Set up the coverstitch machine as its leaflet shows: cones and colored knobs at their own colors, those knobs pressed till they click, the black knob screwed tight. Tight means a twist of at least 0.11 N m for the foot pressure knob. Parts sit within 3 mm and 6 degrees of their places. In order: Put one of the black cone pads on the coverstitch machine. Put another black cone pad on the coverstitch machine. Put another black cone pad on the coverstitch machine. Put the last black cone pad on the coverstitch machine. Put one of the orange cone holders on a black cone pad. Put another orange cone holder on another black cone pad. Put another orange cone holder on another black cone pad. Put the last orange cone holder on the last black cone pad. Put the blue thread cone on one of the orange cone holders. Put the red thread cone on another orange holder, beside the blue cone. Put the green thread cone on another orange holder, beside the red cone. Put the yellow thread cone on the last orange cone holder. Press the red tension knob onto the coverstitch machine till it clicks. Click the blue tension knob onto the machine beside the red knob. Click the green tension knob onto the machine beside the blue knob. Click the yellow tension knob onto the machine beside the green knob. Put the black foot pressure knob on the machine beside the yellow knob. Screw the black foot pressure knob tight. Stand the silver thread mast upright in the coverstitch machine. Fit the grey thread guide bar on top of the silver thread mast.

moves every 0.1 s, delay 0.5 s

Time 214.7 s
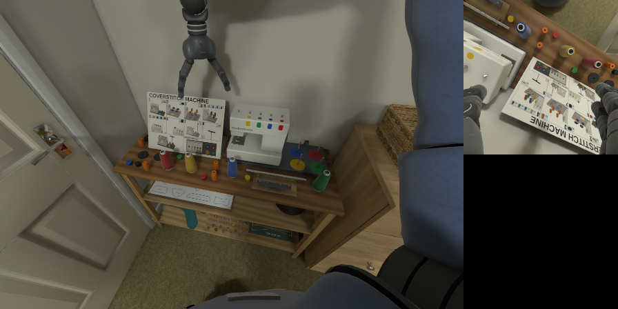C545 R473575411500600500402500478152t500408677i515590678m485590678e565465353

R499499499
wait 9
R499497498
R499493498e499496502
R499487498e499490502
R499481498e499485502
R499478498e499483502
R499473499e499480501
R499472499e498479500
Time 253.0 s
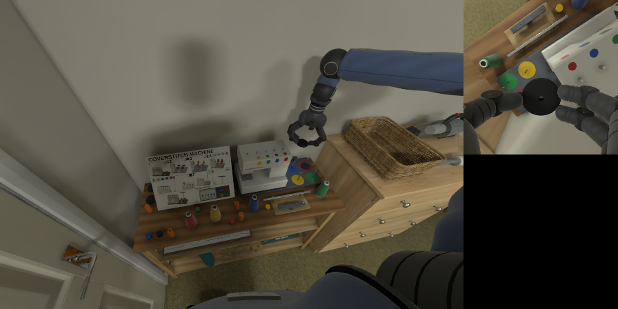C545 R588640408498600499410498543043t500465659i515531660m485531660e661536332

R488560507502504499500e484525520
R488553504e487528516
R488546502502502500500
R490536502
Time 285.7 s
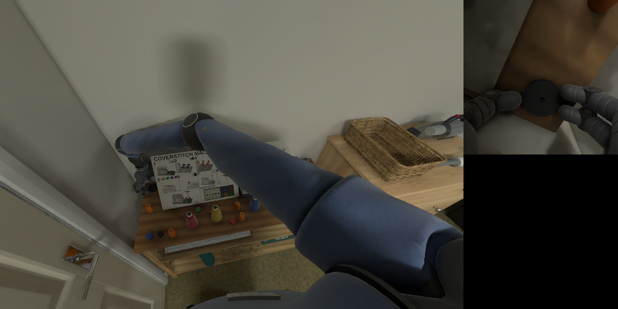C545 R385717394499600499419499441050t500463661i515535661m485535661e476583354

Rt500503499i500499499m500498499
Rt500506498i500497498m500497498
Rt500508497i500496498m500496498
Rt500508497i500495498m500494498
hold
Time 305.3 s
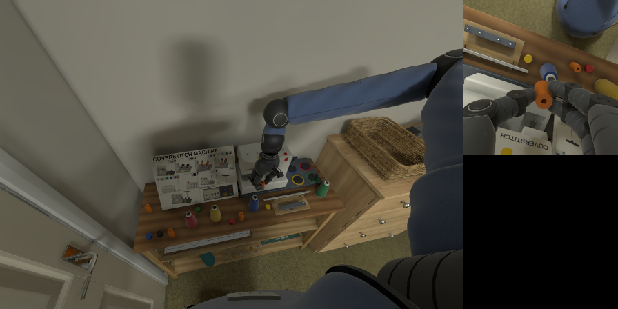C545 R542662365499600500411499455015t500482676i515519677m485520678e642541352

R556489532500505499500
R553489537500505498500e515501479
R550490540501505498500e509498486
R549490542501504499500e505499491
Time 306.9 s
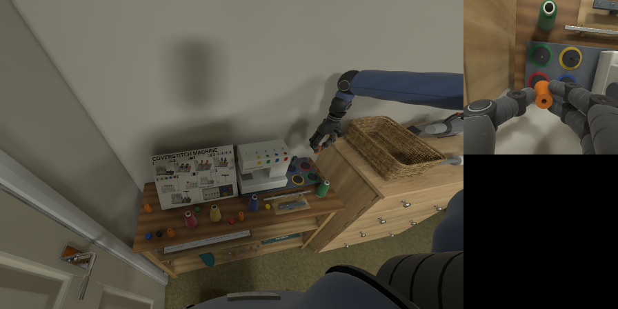C545 R620668424499600498402498479015t500482676i515519677m485520678e661544332

hold
R498499499
hold
hold
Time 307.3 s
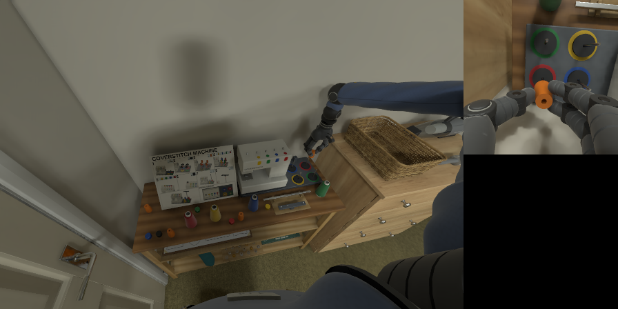C545 R619681430500600499402499480015t500482676i515519677m485520678e656550339

hold
R499499499
R500501498
R500503498500500501500
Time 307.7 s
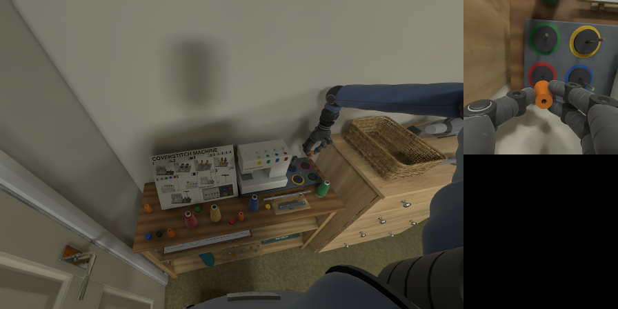C545 R619682431500600500402500480015t500482676i515519677m485520678e656550339

R500504498
R499504498
R499504498
R499503499
R499501499
hold
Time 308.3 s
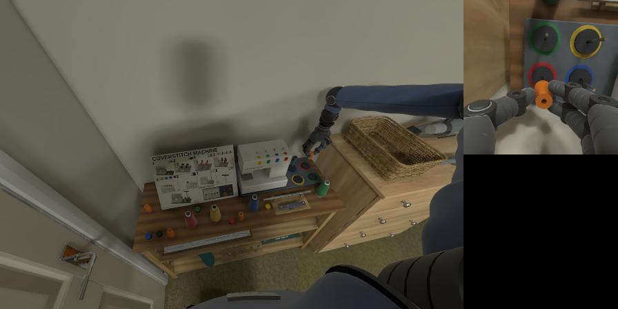C545 R619684431499600500402499480015t500482676i515519677m485520678e656551339

hold
R499506498
R499514499e493507507
R499520499e492510507
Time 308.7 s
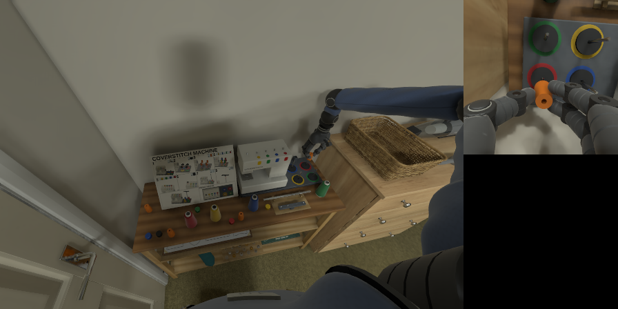C545 R619686431499600500402499480015t500482676i515519677m485520678e655552340

R500521499e492510506
R500520498
R499516498
R499514498501500500500
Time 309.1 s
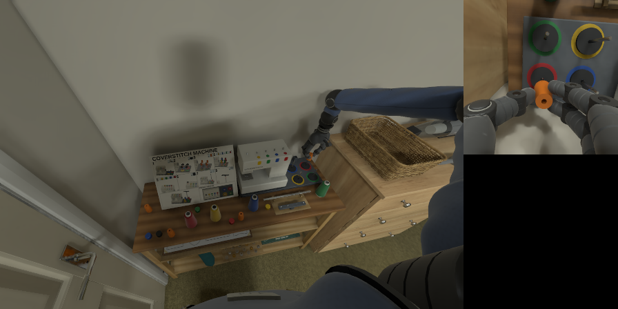C545 R619689431499600499402499480015t500482676i515519677m485520678e654553341

R500508499
R499503499
R499500499
hold
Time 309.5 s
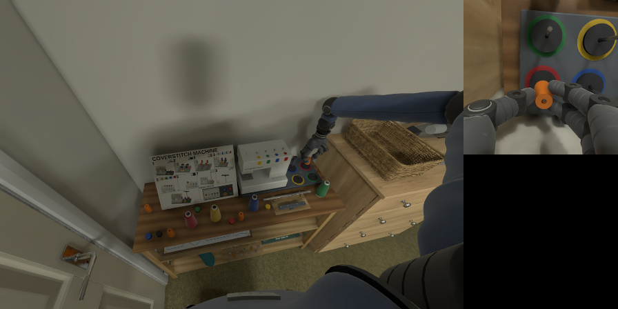C545 R619699431499600499402499480015t500482676i515519677m485520678e652558343

hold
Rt500504499i500497499m500496499
Rt500499500i500499500m500499500
Rt500499500i500502500m500502500
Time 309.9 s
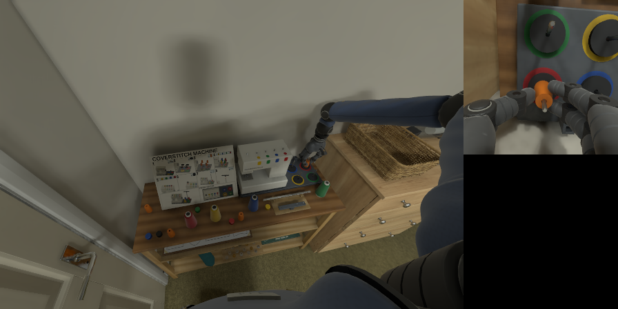C545 R619702431499600500402499480015t500482676i515519677m485520678e652559343

Rt500498500i500503500m500503500
Rt500497500i500504500m500504500
Rt500492500i500507500m500507500
Ri500505500m500505500
Rm500502500
hold
Rt500499500
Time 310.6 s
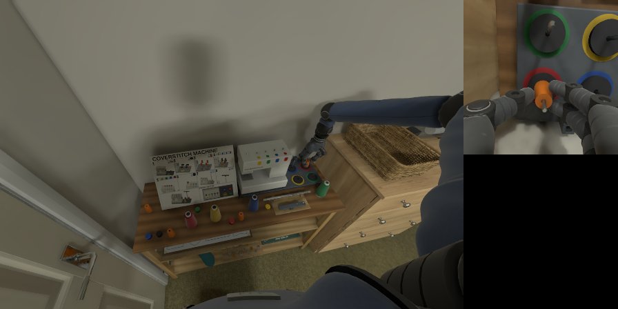C545 R619702431499600500402499480020t500479677i515522678m485522678e652559343

R499492498
R499482498
R500469498
R500457496
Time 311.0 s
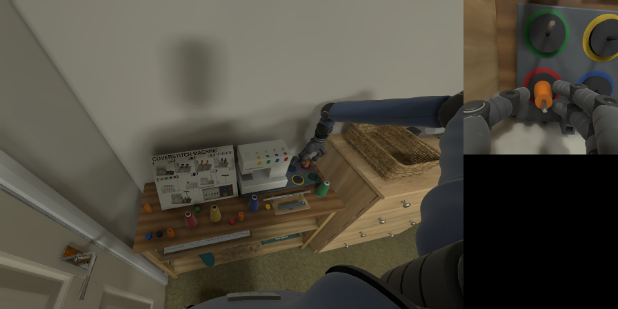C545 R619702431499600500402499480033t500472677i515527678m485527678e652559343

R499456483e515482486
R500462465500501500500
R497471450
R490478442499501500500
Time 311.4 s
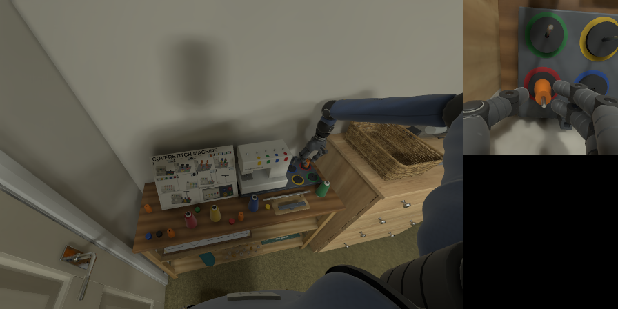C545 R619696430499600500402499480033t500471677i515527678m485527678e654556341

R478485441
R467491444498501500500e513499481
R458496448e505499492
R453499452499501500500e500501499
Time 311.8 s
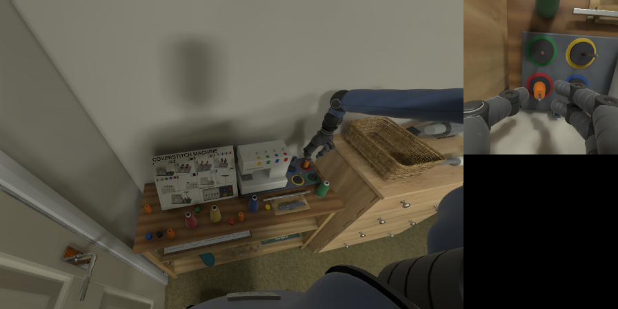C545 R619681418499600501402499481033t500471677i515527678m485527678e665550328

R450501454499502501500e497504504
R449502455e494503509
R448503457499501501500e489502516
R445503460499501500500
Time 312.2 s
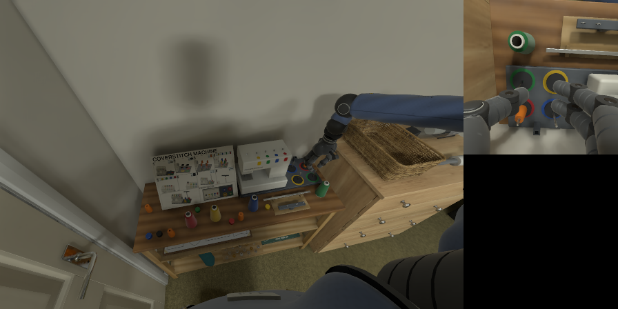C545 R609676398499600501402500482033t500471677i515527678m485527678e671550320

R443503463499501500500
R442503466499502501500e473502534
R440503469
R439503473499501500500
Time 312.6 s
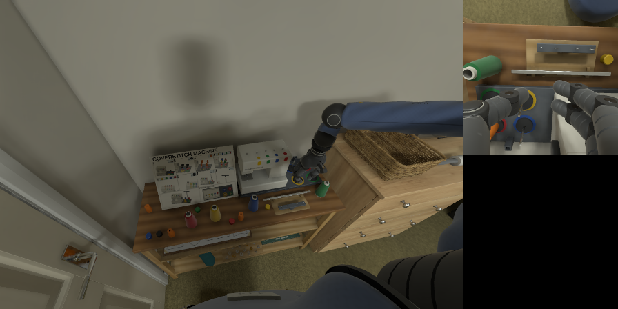C545 R588677379499600501401500484033t500471677i515527678m485527678e671550321

R438503477499501500500
R437504480e448506545
R438504482500501501500e445507541
R441504483e445507537
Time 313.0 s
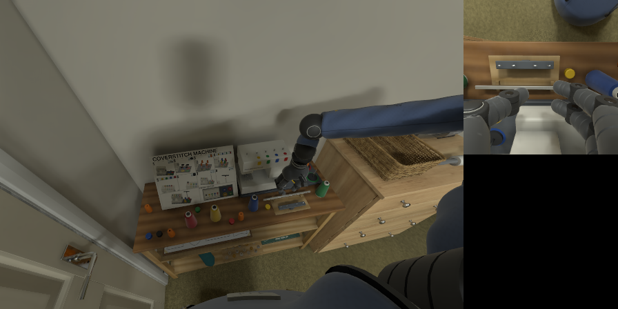C545 R561679363500600501401500487033t500471677i515527678m485527678e657551339

R448505484
R456505487
R466504490500501501500
R474504491
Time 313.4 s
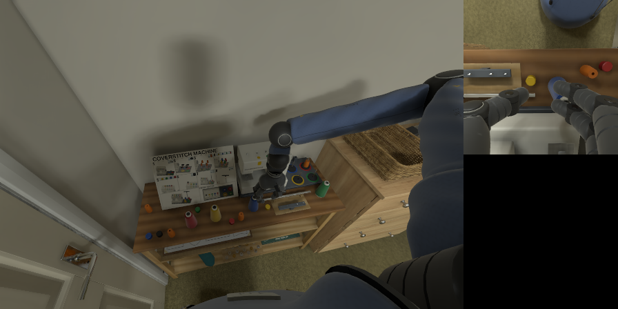C545 R538681355500600500401500488033t500471677i515527678m485527678e639553355

R483502494
R492500497
hold
hold
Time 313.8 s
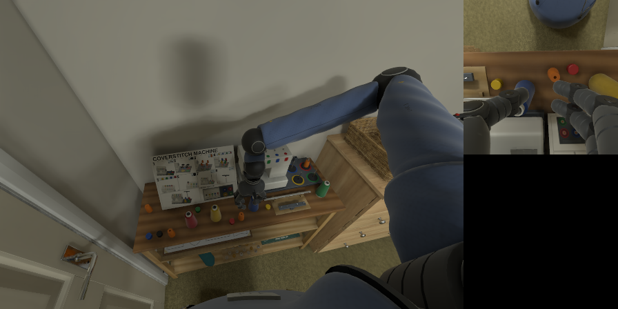C545 R518683349500600501401500489033t500471677i515527678m485527678e616556369

R499507498e502504499
R499515498e500509499
R500522499
R500526499
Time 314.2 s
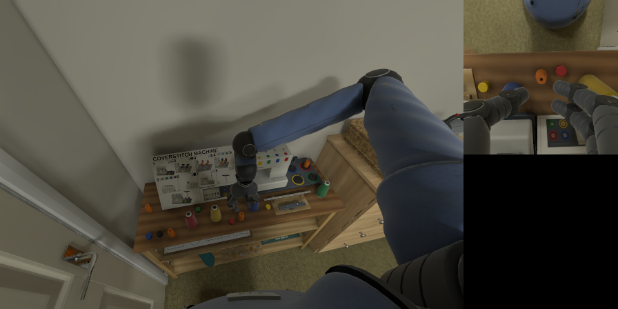C545 R512685348500600500401500489033t500471677i515527678m485527678e608559373

R500527498500500500500
R500526498
R499523498e500516498
R499520499e500513498
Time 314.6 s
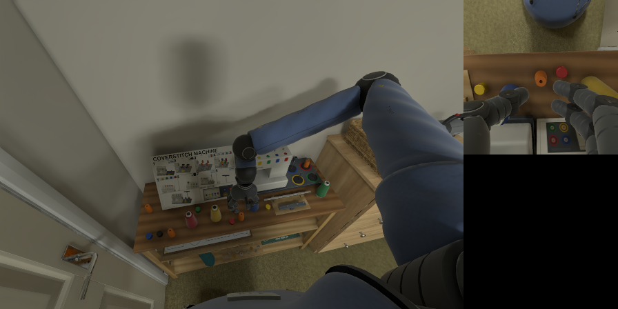C545 R512689348500600500401500489033t500471677i515527678m485527678e607561373

R499515498e501510498
R500511499500500500500
R499505500
R499501499
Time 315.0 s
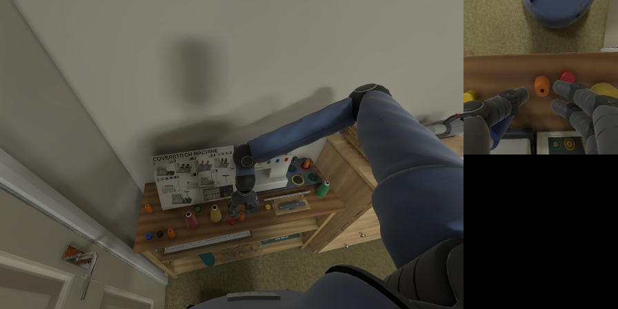C545 R513701347500600500401500489033t500471677i515527678m485527678e606569372

hold
hold
Rt500505500i500497500m500496500
Ri500496500m500495500
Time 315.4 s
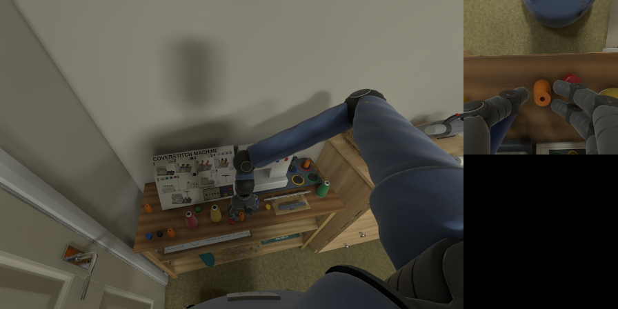C545 R513708347500600500401500489033t500471677i515527678m485527678e605574372

Rt500505500m500495500
Rt500505500i500496500m500495500
Rt500505500i500496500m500495500
Rt500505500i500496500m500495500
Rt500501500i500496501m500499500
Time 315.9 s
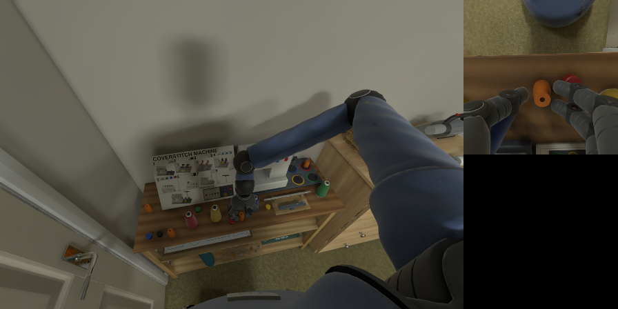C545 R512708347500600500401500489032t500472677i515527678m485526678e605574372

Ri500496501
Ri500495500
Ri500494500
Rt500504499i500498499m500498499
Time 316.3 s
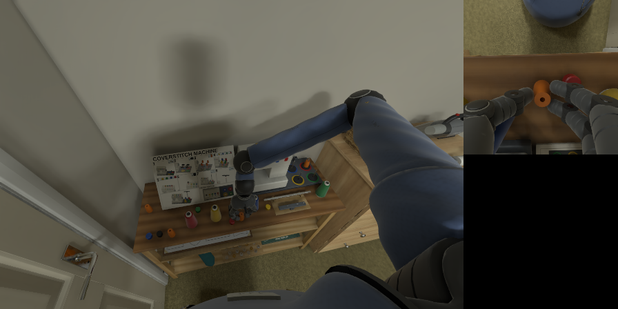C545 R512708347500600500401500489019t500479677i515522678m485520678e605574372

Rt500507497i500497498m500495498
Rt500509497i500496498
Ri500495498m500495498
R500497499
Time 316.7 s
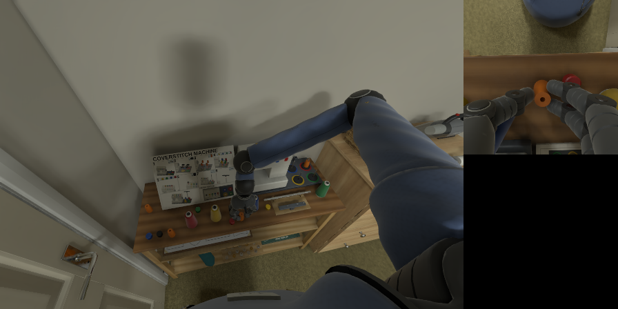C545 R512708347500600500401500489017t500479677i515517679m485520678e605574372

R500490499i500494498m500494499
R500482498
R504470497500502500500m500494498
R509460496500503500500
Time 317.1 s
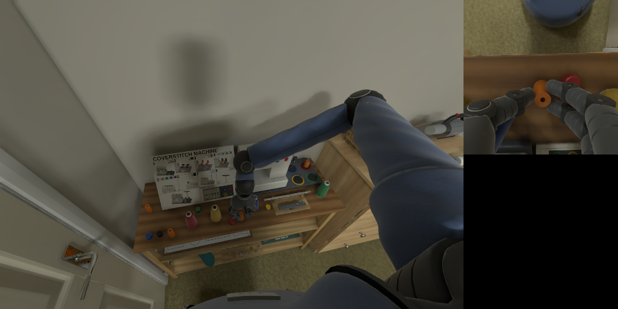C545 R512708347500600500401500489014t500481676i515517678m485519678e605574372

R517450496500504500500t500508497m500493498e524464492
R526445499500506499500t500509497i500493498m500493498
R537450508500507499500i500493497
R548460517499508499500
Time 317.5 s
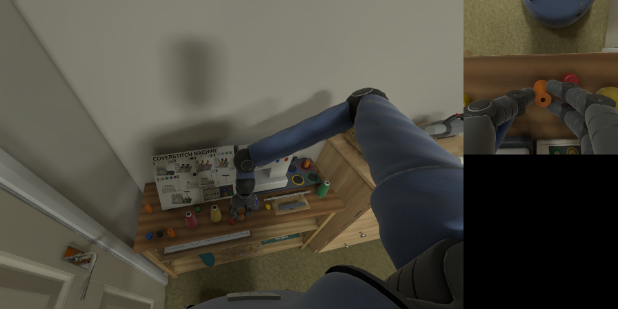C545 R513704347500600500401500489014t500481676i515517678m485519678e606572372

R555470524499509499500m500492497e565479458
R557477528499509499500e562483455
R557482529500510499500e558488453
R557484530500510499500e552491453
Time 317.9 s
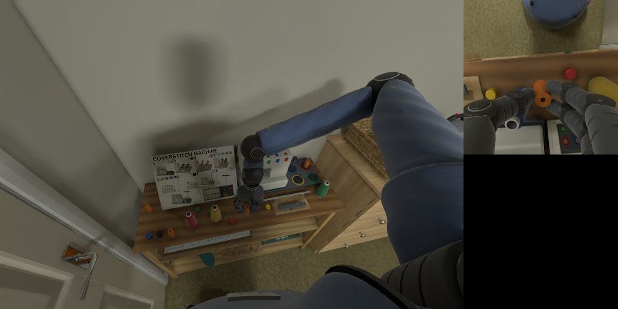C545 R520685346499600501400499496014t500481676i515516678m485519678e616558369

R558485529500510499500
R559485529500511499500
R559486528500511499500
R559487528500510499500e531499460
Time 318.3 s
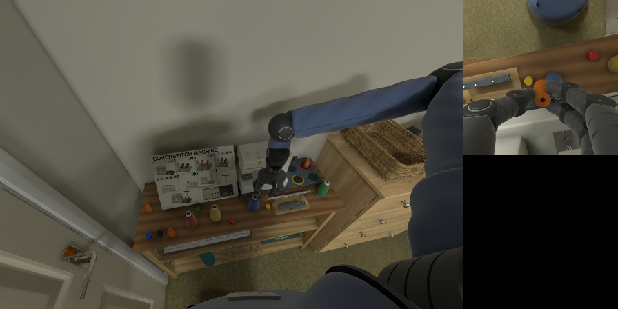C545 R542671356499600500400499508013t500481677i515516678m485518678e642548353

R559488528501510499500e526499463
R558489530501510499500e519502470
R553495537500509499500e510504484
R544502545500509498500e500501501
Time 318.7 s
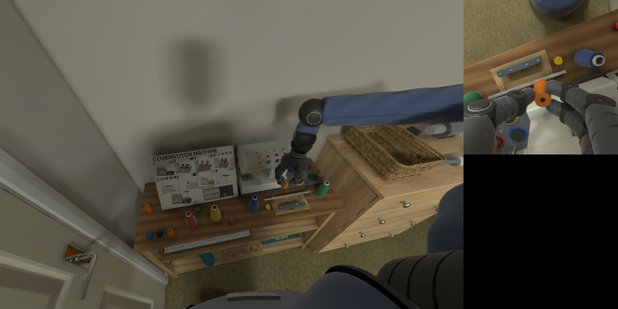C545 R567665369499600499403499523013t500481677i515516678m485518678e662546333

R526514552501509498500e488500520
R509523556501508499500e478502534
R492529553501507499500e470505543
R481530547501506499500e467507544
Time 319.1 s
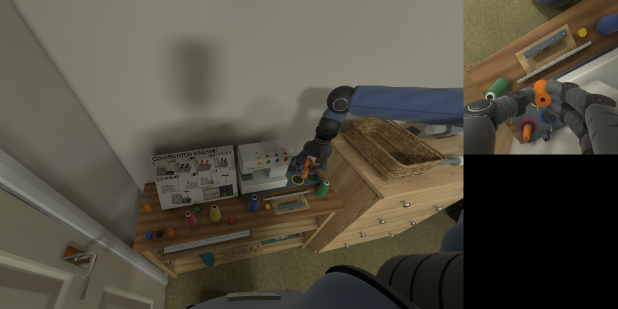C545 R595660384498600499408499539013t500481677i515516678m485518678e674546316

R478527538502504499500
R480522531502503499500
R483517523
R487512516
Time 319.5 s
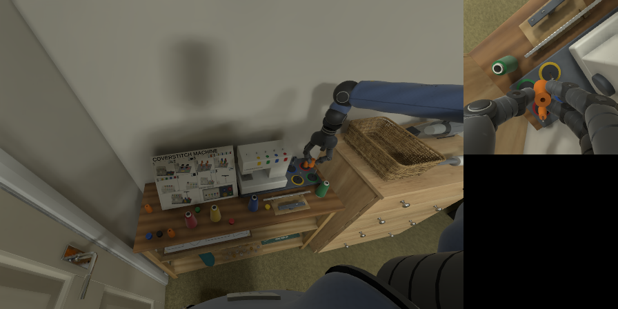C545 R605666403498600498413499549013t500481677i515516678m485518678e668547324

R492506508
hold
hold
hold
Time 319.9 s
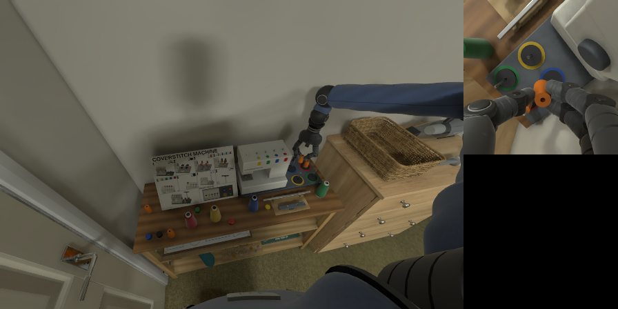C545 R598679422499600498417500556013t500481677i515516678m485518678e654551342

R498499499
R497500499501500500500
R496501499502500500500
R497502499502500500500
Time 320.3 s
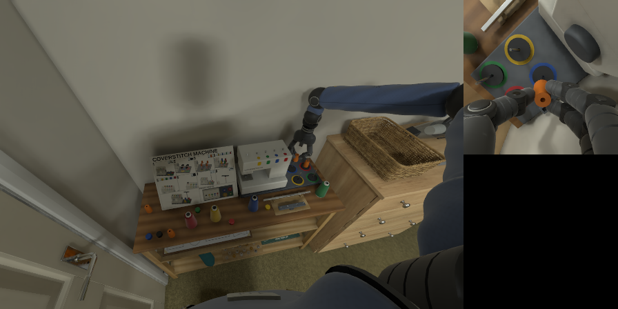C545 R596682425500600499417500556013t500481677i515516678m485518678e652552344

R499503499
R499503499
R499503499
R499503499
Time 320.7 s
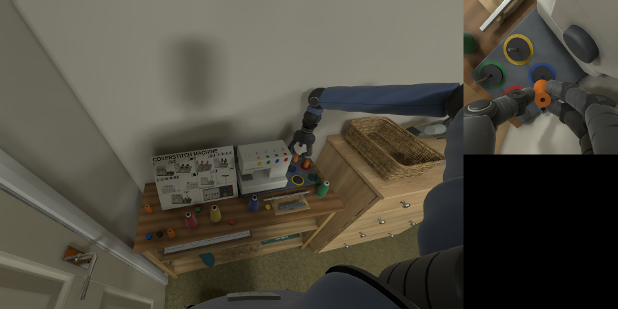C545 R595683425500600500417499556013t500481677i515516678m485518678e652552343

R499504499
hold
hold
hold
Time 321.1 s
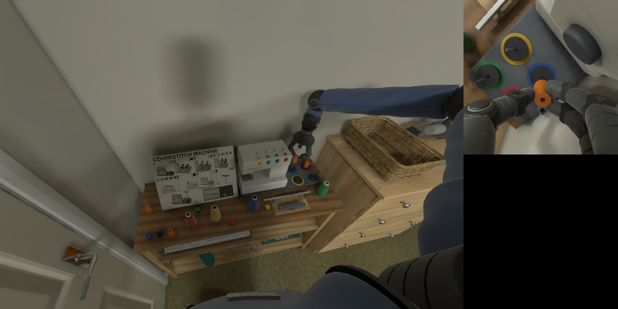C545 R595685425499600502417499555013t500481677i515516678m485518678e652553344

R500506498
R500514498
R499520499e493507506
R499521500
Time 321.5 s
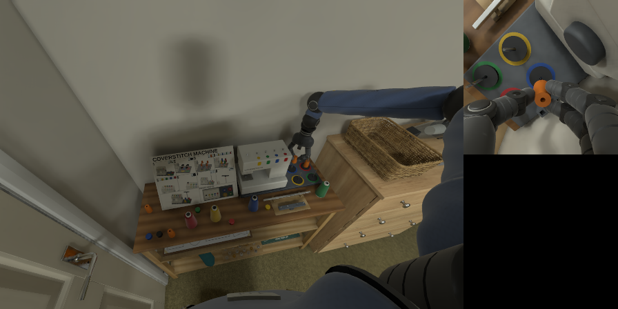C545 R595686425499600502417499555013t500481677i515516678m485518678e651554344

R500519499
R500516498t500510496i500494498
R500513498
R499509499
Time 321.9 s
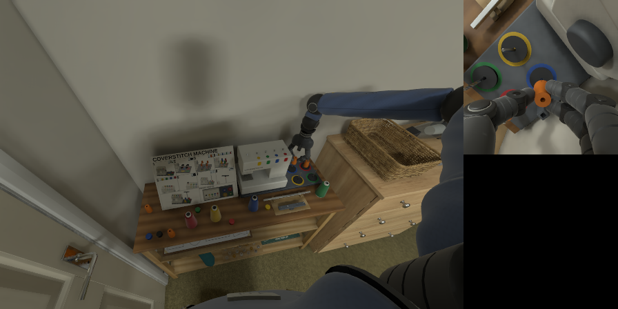C545 R595690425500600501417499555013t500481677i515516678m485518678e651555344

R499504499
hold
hold
Rt500507498i500496499m500494498
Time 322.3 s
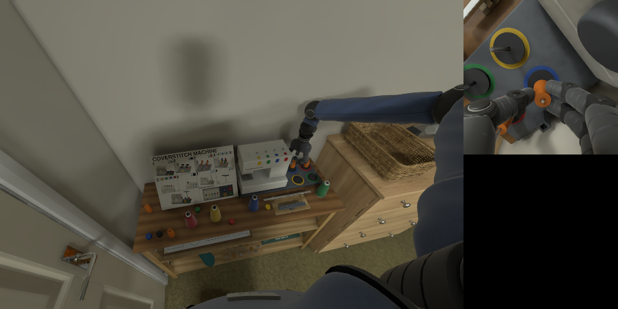C545 R595699425500600501417499555013t500481676i515516678m485518678e648558346

Rt500502499i500499499m500498499
Rt500499500i500501500m500501500
Rt500498500i500502500m500502500
Rt500497500i500503500m500503500
